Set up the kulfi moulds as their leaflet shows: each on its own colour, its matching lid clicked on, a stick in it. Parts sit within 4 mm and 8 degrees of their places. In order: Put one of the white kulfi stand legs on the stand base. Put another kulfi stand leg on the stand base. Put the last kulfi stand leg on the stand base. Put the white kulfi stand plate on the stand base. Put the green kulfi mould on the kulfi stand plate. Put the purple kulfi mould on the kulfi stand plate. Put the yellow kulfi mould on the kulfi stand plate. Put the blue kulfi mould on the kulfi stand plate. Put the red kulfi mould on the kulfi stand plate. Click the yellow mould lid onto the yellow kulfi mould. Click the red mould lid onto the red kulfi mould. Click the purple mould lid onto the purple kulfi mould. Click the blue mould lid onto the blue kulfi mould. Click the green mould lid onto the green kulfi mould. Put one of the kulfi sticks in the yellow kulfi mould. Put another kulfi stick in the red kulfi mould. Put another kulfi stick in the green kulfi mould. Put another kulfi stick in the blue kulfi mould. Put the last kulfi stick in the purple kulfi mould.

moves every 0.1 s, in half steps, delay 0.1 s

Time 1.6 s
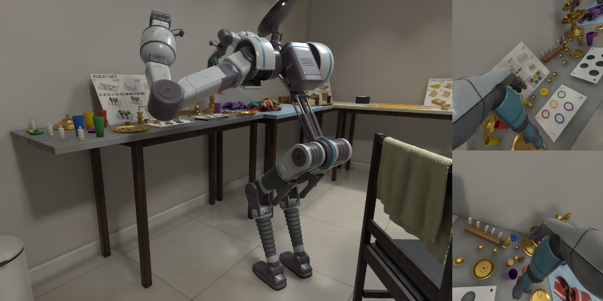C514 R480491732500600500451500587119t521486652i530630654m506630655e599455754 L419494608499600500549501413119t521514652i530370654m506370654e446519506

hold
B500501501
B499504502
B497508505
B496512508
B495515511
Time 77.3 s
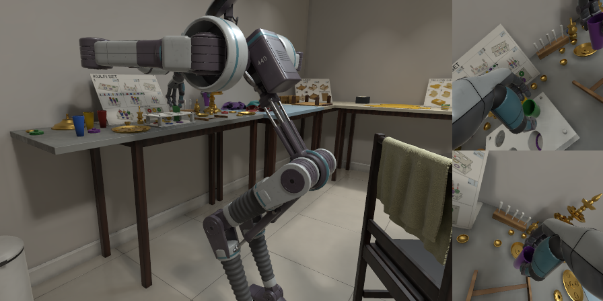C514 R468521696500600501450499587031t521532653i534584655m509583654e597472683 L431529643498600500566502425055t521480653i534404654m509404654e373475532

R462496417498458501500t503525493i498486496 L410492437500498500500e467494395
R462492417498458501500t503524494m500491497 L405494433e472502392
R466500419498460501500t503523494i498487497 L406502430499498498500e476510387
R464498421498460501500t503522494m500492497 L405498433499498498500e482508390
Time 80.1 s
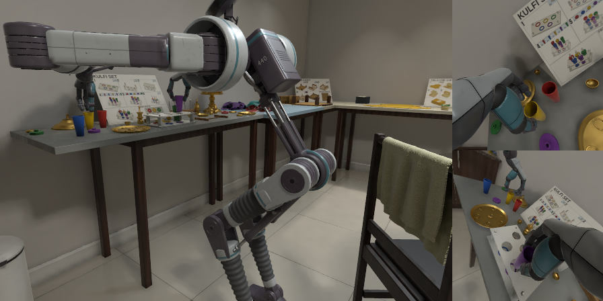C514 R439525628496600499400496503032t521532653i534584655m508583654e565464691 L341533580500600500571500430057t521481653i534403654m509404654e373482445

R502546499e492514503 L499528498t500491500i500508500m500508500e499502498
R502540499 L502516499t500489500i500510500m500510500
R502532499 L500504500t500490500i500511500m500510500
R500524500 Lt501495500i500503500m499502500
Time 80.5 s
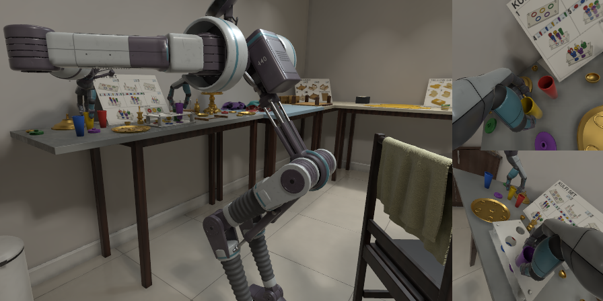C514 R439534628496600499400497503032t521532653i534584655m508583654e564467691 L341538580500600500571501430039t521471653i534412654m509412654e373482445

R500518500 L500500500t502486496i499506498m499505498
R500510500 Lt503475493i498510497m499509496
Rt501521495i498487497m500493498 Lt503474492i498513497m500512496
Lt502474493i498515497m500513496
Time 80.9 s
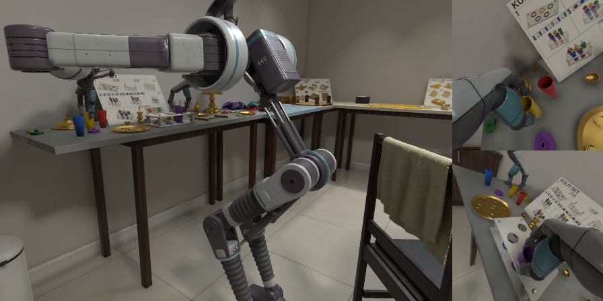C514 R439537628496600499400496504032t521532653i534584655m508583654e563468691 L341538580500600500571501430033t522467652i534414654m509414654e373482445

Lm500514496
Li498515496
Rt502519495 Lt502474492
Ri499488497
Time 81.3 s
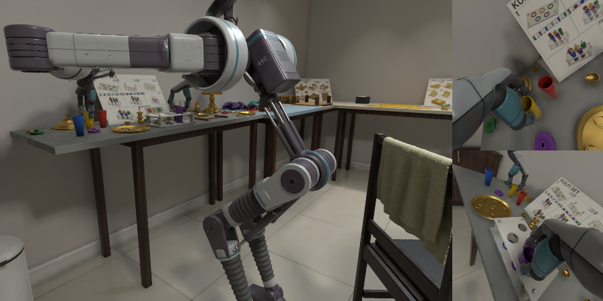C514 R439537628496600499400496504032t521532653i533584655m508583654e563468691 L341538580500600500571501430032t522468653i534415655m509415654e373482445

Rt502518496m500493498
Rt501513497i499491498m500495498 L500494500
Rt500505499i499497499m500498499 L504470502
Rt500499500i499500500m500501500 L512444507
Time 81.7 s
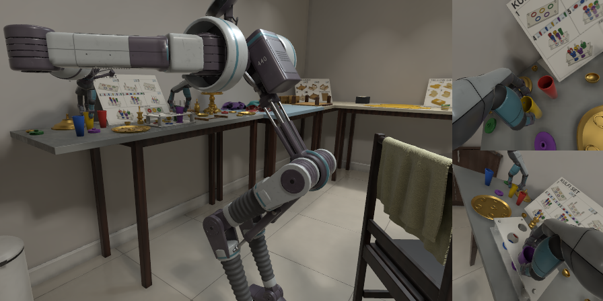C514 R439537628496600499400496504032t521531653i534584655m509583654e563468691 L341537580500600500571501430032t521468653i534415654m509415654e373482445

Ri499501500 L536426515500502500500
Ri500501500m500501500 L563428523
Rt500499500i500501500m500501500 L586444532498504501500e490474525
Rt500497500i500503500m500503500 L599464538500506500500e489476531
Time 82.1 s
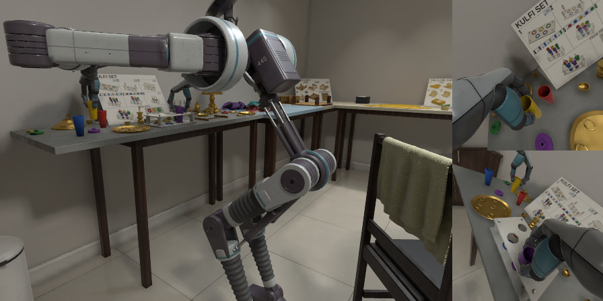C514 R439537628496600499400496504036t520529653i534586655m508585654e563468691 L350523583499600501571501429031t521467653i534415654m509416654e372477449

Rt501493500i500507500m500507500 L603482540500506500500e488486539
R500494500t501491500i500510500m500511500 L604492541499506498500e485492546
R498474501t501494500i500507499m500508500 L603498547499508498500e484488559
R501452504t500501500i500499499m501500500 L600498554500510500500e483488569
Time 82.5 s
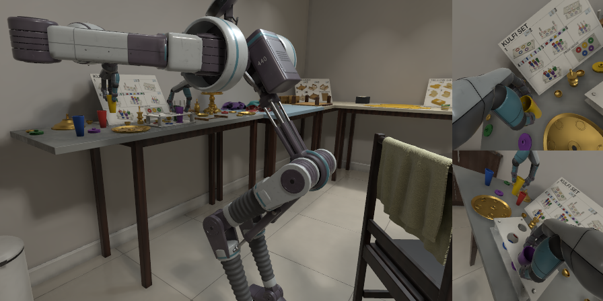C514 R439536628496600499400496504051t521522653i534594655m509594655e564467691 L371519591499600501567501426031t521467653i534415654m509416654e369475458

R508434523500502500500t501500500i500499500m501500500 L596494559500510500500e482492574
R521436543500506500500t500496500i500503500m500503500 L596498561499508498500e482496586
R531456573500512500500 L593494568502508499500e486490591
R541486595500518500500 L591496572502510499500e491484599
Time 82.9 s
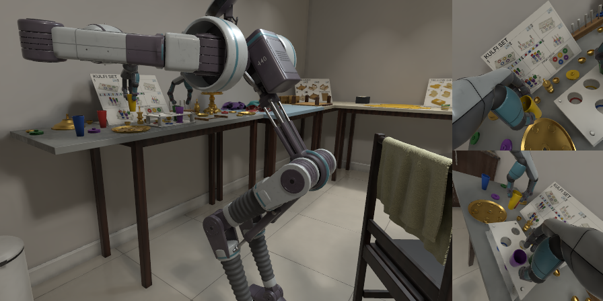C514 R442524634496600499400496506055t521520653i534596655m509596655e573464689 L391519603499600501563501422031t521467653i534415654m509416654e366473476

R546506606499522498500 L586498575500510500500t501474493
R548508605500524500500 L582498577500508500500
R547508603502526499500e572522479 L581498579500506500500e504492615
R545508604502530499500e565518479 L575496577502506499500e511490610
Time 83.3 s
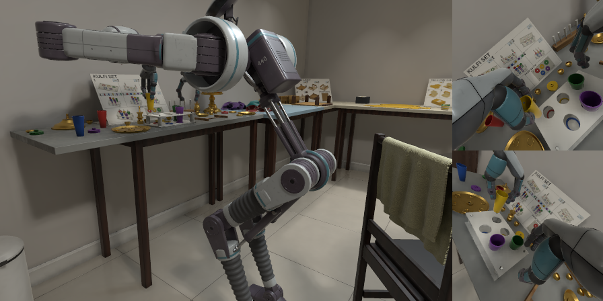C514 R451524656496600499402496522060t521518653i534598654m509598655e591470685 L409518618499600501558502418031t520467653i534416654m509416654e366471498

R544508603502530499500e559518478 L563496566503506501500t502476493i498513497m500512496e515486591
R546508602500532500500 L547498550e512496569
R546506602502532499500 L526498528e506500539
R547508603502532499500 Lt502477493i498512497m499511496e504500514
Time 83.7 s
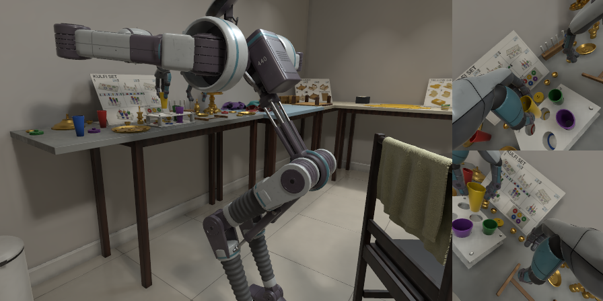C514 R460526677496600499410497543060t521518653i534598654m509598655e602475681 L421518631499600502555502417031t520468653i534416654m509416654e368469513

R546508602502532499500e533516485 Lt502478493m499510496
R544506603502534499500e527514487 Lt502478494i499511497
R546514602501534497500
R543504606502534499500 Lt502475493i498513497m500511496
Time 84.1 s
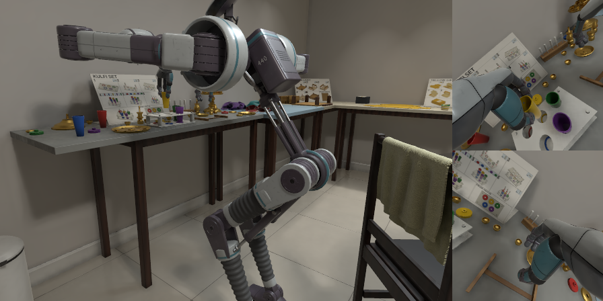C514 R470528698497600500422498563060t521518653i534598654m509598655e609478677 L422518631499600502555503417031t520468653i534416654m508416654e368470513

R545508604502534499500 Lm500512496
R546508602502532499500
R544506603503530498500 Li498513496
R544508603503530498500
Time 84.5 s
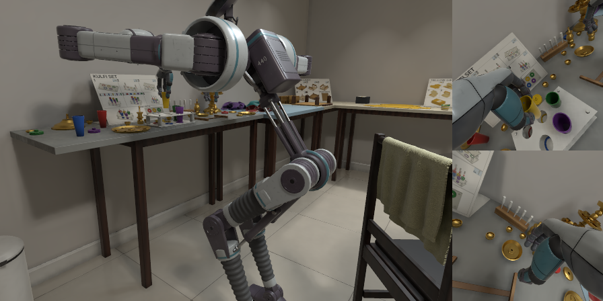C514 R480529720498600500439498579060t521518653i534598654m509598655e611479676 L422517631499600503555503417031t520467653i534416655m508416654e368470513

R544508603502530499500
R544508603502528499500
R544506603502526499500
R544510603502522499500e487492506 Le498500501
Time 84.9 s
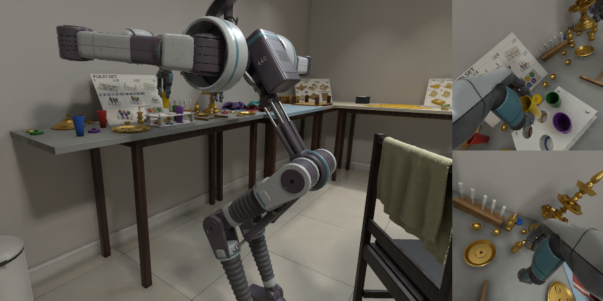C514 R489530741498600501456499590060t521518653i534598654m509598655e610479677 L422517631499600503555503417031t520467653i534416654m508416654e368470513

R541518598502518499500
R536524587504514499500
R526538562504510499500
R515542538
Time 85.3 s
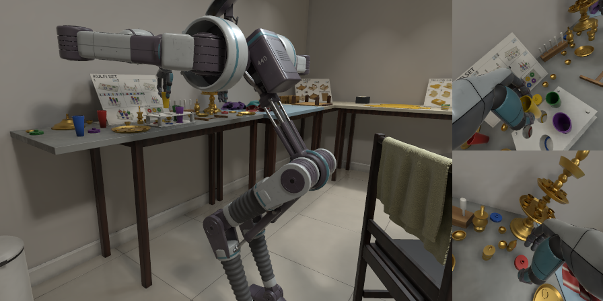C514 R497535761499600501468499595060t521518653i534598654m509598655e608479678 L421518631499600503555503417031t520467653i534416654m508416654e368470513

R505530516502500499500
hold
hold
hold
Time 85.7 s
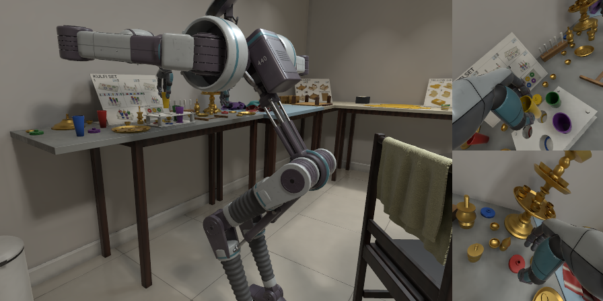C514 R499540764499600501469498595060t521518653i534598654m509598655e607479678 L421518631499600502555503417031t520467653i534416654m508416654e368470513

hold
hold
L502518499
L502534499502502499500e499518498
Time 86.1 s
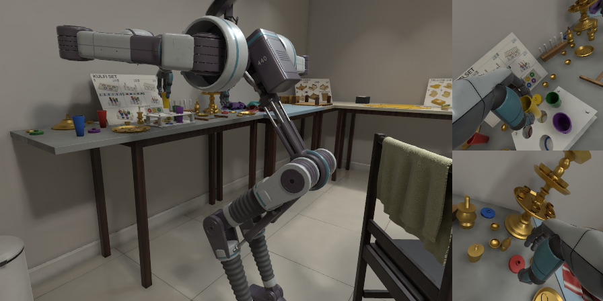C514 R499540764499600502469498595060t521518653i534598654m509598655e607479678 L422518631499600503555503417031t520467653i534416654m508416654e368470513

Re501498502 L502546499e497520495
L502544499502500499500
R498498501 L502546499
L502548499
